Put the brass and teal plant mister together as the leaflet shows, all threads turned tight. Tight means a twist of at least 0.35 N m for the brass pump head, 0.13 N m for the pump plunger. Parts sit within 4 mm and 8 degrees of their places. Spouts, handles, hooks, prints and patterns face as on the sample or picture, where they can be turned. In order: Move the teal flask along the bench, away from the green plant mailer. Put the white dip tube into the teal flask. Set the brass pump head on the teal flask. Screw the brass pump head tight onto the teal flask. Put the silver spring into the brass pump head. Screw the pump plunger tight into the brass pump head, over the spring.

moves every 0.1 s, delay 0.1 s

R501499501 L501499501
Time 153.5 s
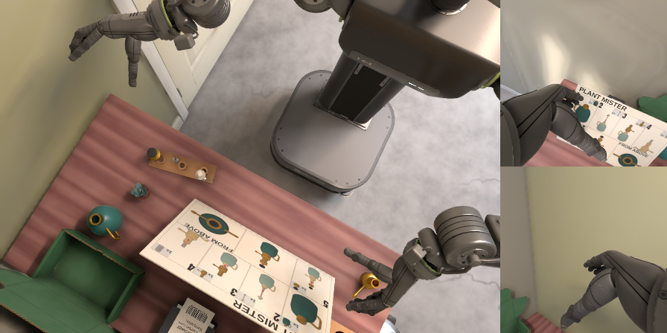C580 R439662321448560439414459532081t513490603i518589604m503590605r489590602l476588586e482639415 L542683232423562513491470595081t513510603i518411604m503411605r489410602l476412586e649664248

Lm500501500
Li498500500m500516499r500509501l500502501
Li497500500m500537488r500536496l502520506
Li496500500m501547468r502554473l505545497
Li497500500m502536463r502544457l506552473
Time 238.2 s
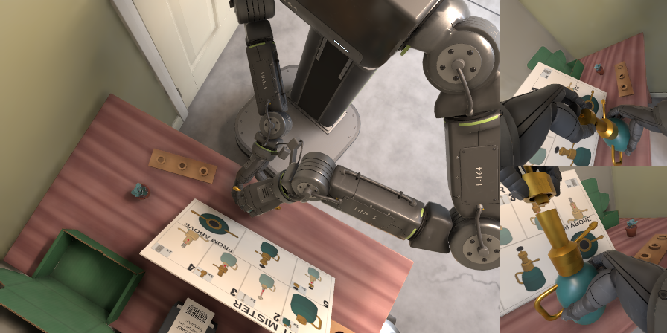C580 R503764274523554419404500472068t514496605i519577606m505578606r491577602l476576592e501718385 L504729274499600499596502527024t513477604i518440605m503439605r490445602l477443592e596678252

L500511501500500501500
L500510501
L499507501500502501500
L500504501500508500500
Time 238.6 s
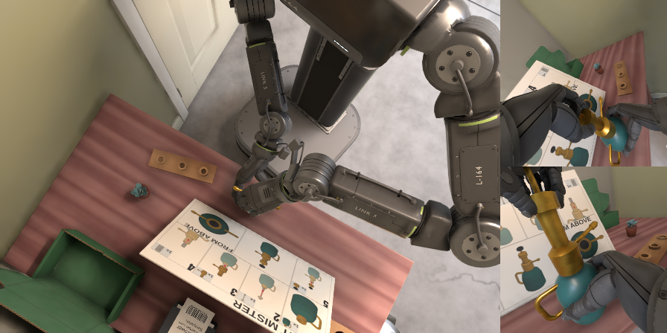C580 R503764274523554419404500472068t514496605i519577606m505578606r491577602l476576592e501718385 L504732274497600499596503527024t513477604i518440605m503439605r490445602l477443592e597679253

L500502501499528499500
L500501501499549498500
L500501500498563499500e486458477
L499500499499565500500
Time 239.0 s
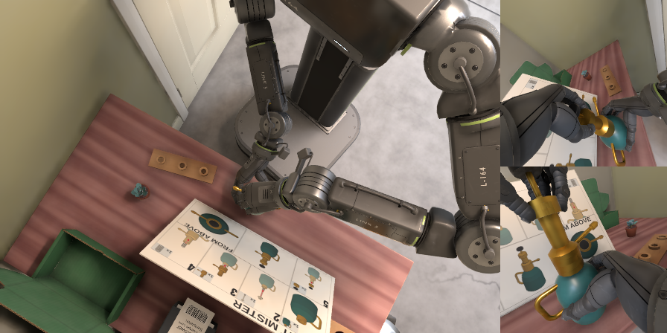C580 R503764274523554419404500472068t514496605i519577606m505578606r491577602l476576592e501718385 L504733275499600499600501493024t513476604i518440605m503439605r490445602l477443592e597675251

L498500498500549501500
L498499499500529501500t503481494i499512497m501508498
hold
hold
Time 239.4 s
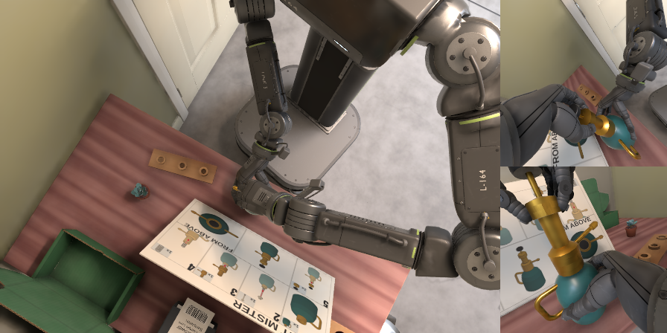C580 R503764274523554419404500472068t514496605i519577606m505578606r491577602l476576592e501718386 L504733274498600499584501446024t514477604i517440605m504440605r489445602l477443592e591665245

hold
Lt500481494m500506499
hold
Lt500482494i500511497
hold
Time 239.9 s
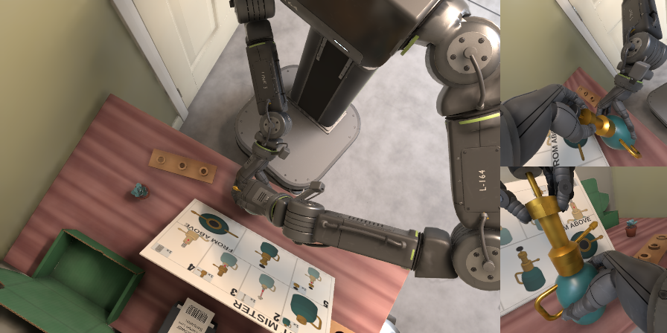C580 R503764274523554419404500472068t514496605i519577606m505578606r491577602l476576592e501718385 L504733274498600499583501444025t514477604i517440605m503440606r489445602l477443592e591665245

Lt500484495i500510498
Lm501505498
Lt499484495
L498500501501499500500t499491498i500505499m500503499
L494499502501496498500t500499500i500501500m500501500
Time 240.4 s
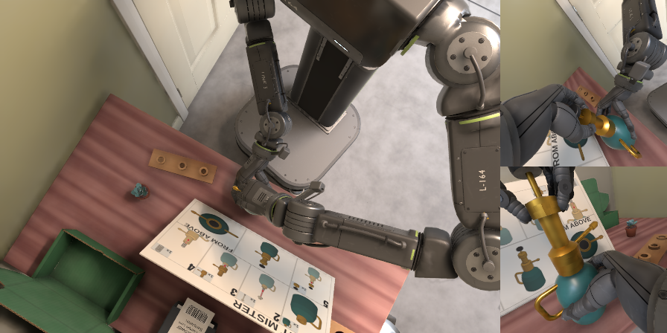C580 R503764274523554419404500472068t514496605i519577606m505578606r491577602l476576592e501718385 L504733274498600499583501444025t514477604i518440605m504440605r489445602l477443592e591665245

L490499502501494498500t501501500i500499500m500499500r500499500l500499500
L486499501501492498500t501501500i500498500m500498500r500498500l500498500
L483499500500492499500t500500499i500497500m500497500r500497500l500497500
L481499499500491500500t499499499i500497500m500497500r500496500l500496500
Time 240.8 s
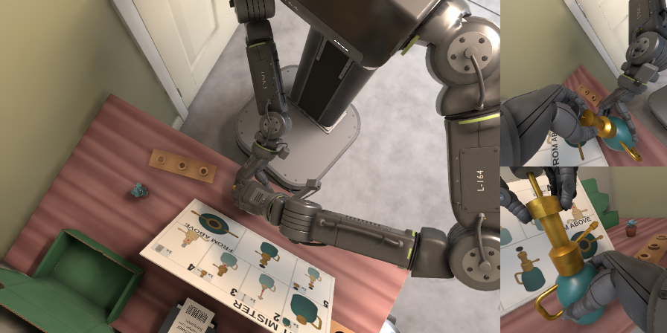C580 R502764274523554419404500472068t514496605i518577606m505578606r491577602l476576592e501718386 L502733274500600500586500448031t515483605i518439605m504439605r489444602l477443592e589665245

L478500500500491500500t499504499i500492500m500493500r500489500l501491500
L475500502500491500500t499508500i500487500m500488500r500485500l500484500
L475500506500491500500t500509500r500487500l500487500
L477500512500491500500t501505500i500495500r500491500
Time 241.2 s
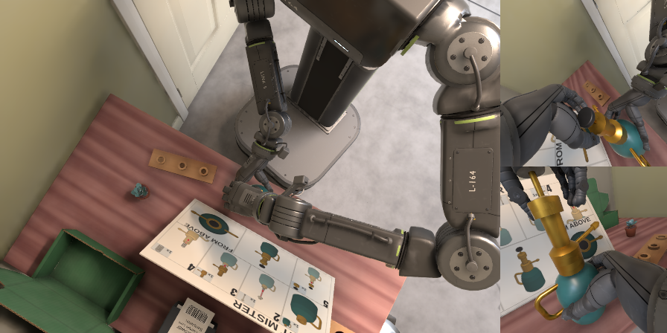C580 R502764274524554419404500472068t514496605i518577606m505578606r491577602l476576592e501718386 L496733273500600500590500457051t512494604i518430605m503431606r489434603l477432592e584667245

L483500516500491501500l500497499
L491500520500491501500t504499500
L501500519500491501500
L511500517500491500500t507500501
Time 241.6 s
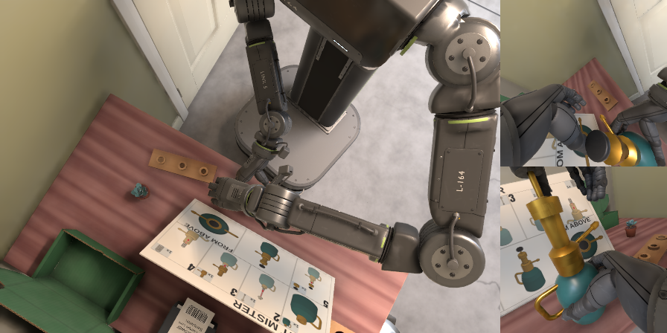C580 R503764274523554419404500472068t514496605i519577606m505578606r491577602l476576592e501718386 L490733277500600500594500465060t508498604i518425605m503425605r489425603l477424591e580670246

R499504501 L517500509500491500500
L521500500500491500500t505504500
L519500491500491500500
L514501483500491500500t499506499
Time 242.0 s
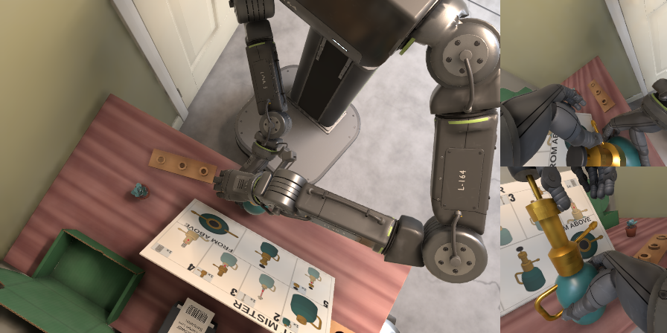C580 R503764274524554419404500472068t514496605i519577606m505578606r491577602l476576592e501718385 L494733281500600500597500474055t517493605i518425605m503425605r489425603l477423591e583673247

L506501478500491500500t496505499
L497501476499491500500t493503500e503495498
L489500479499491500500t492500500
L481500486499491500500t491496500
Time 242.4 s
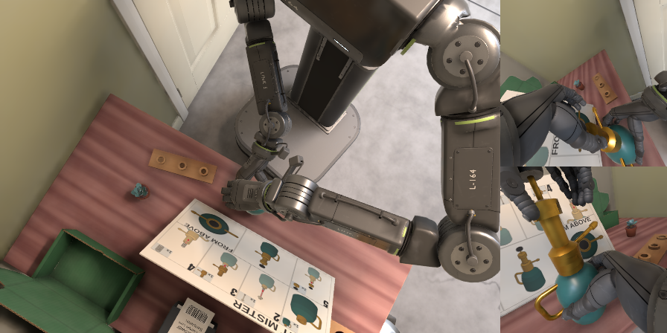C580 R502764274523554419404500472068t514497605i518577606m505578606r491577602l476576592e501718385 L497733275500600501599500484064t519502604i518425605m503425605r489425603l477423591e588672247

L478500495500491500500t493494500
L478500505500491500500t497493500
L484500512500491500500t501494501
L491500518500491501500t504495501
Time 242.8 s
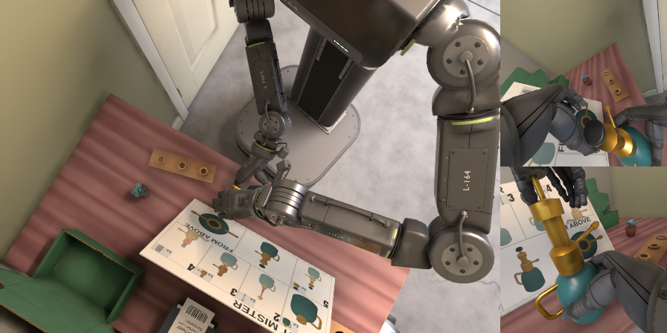C580 R502764274524554419404500472068t515497605i518577606m505578606r491577602l476576592e501718386 L492733271500600500600500493062t508499604i518425605m503425605r489425603l477423591e584673247

L500500519500491501500t505497501
L510500517499491500500t506500500
L517500510499491500500t506503500
L521500502499491500500t505505500
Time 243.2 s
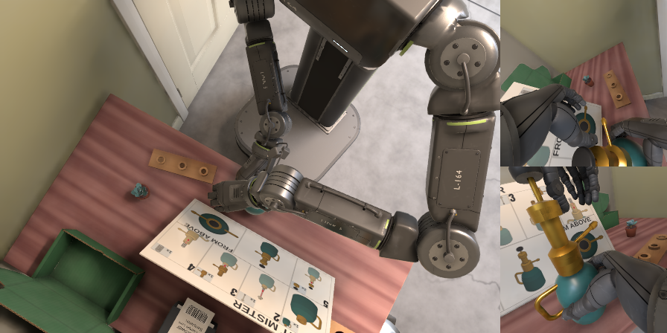C580 R502764274523554419404500472068t514497605i519577606m505578606r491577602l476576592e501718386 L490733276500600500600500503052t510490605i518425605m503425605r489425603l477423591e582677249

L521500492500491500500t502507500
L516501484500491500500t498508500
L509501478500491500500t495507499
L499500476500492500500t492505499
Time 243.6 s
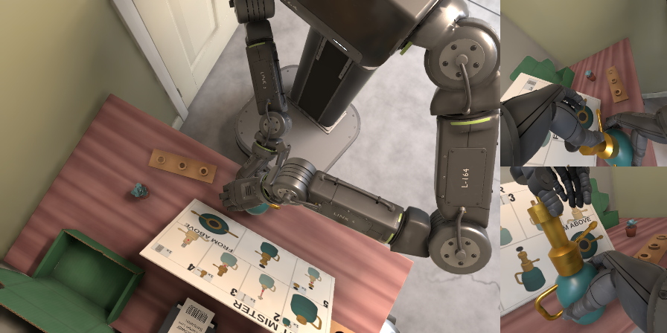C580 R502764274523554419404500472068t514497605i519577606m505578606r491577602l476576592e501718385 L496733276500600500599500513057t520495605i518425605m503425605r489425603l477423591e588678250

L491500478500492500500t491500500
L483500484500492500500t491496500
L481500491500493500500t494494500
L486500496499495500500t499493500
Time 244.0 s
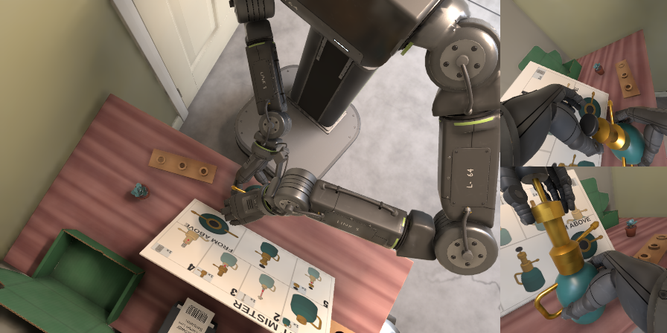C580 R502764274524554419404500472068t515497605i518577606m505578606r491577602l476576592e501718386 L495734269500600500597500522064t510502604i518425605m503425605r489425603l477423591e588677250

Rt495545495i499473497r500493501 L492499500t502494501
Lt504495501
Lt505497501
Lt505499501
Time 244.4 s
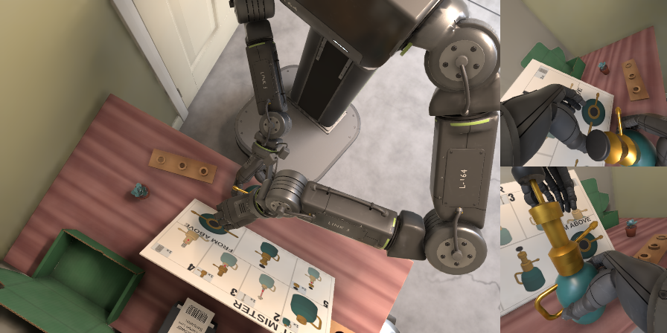C580 R502764274523554419404500472068t515497605i519577606m505578606r491577603l476576592e501718386 L492734267500600500596500526058t507496604i518425605m503425605r489425603l477423591e585678250

Lt505500500
L499500502t505501500
Lt505502500
hold
Lt504503500
Lt504503500
hold
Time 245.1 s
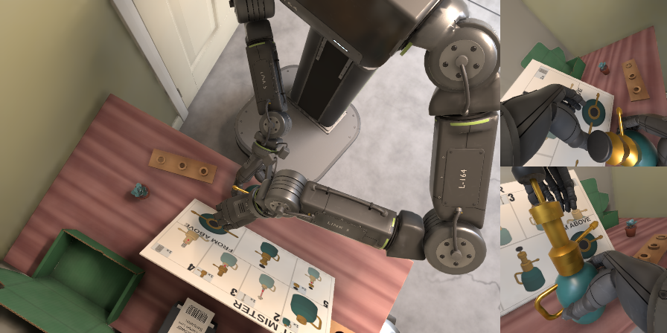C580 R502764274523554419404500472068t514497605i519577606m505578606r491577603l476576592e501718386 L492734267500600500596500527056t512494605i518425605m503425605r489425603l477423591e585678250

L496500506t504503500
L491500510
L485500510t504503500e484505501
L482501509e481504501
L487500518t504504500
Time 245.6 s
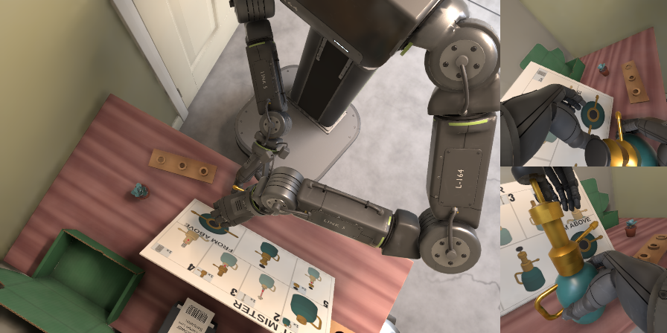C580 R502764274523554419404500472068t514497605i519577606m505578606r491577603l476576592e501718386 L490734269500600500596500526057t513495605i518425605m503425605r489425603l477423591e583679250

L498500530t499501500
L516499534t497499500
L532500528
L543500507
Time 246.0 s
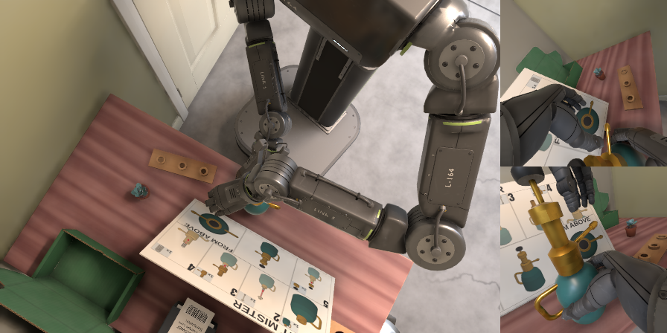C580 R502764274524554419404500472068t514497605i519577606m505578606r491577603l476576592e501718386 L488734276500600500596500527060t515498605i518425605m503425605r489425603l477423591e579682252

L545501487
L534501482
L519501487
hold
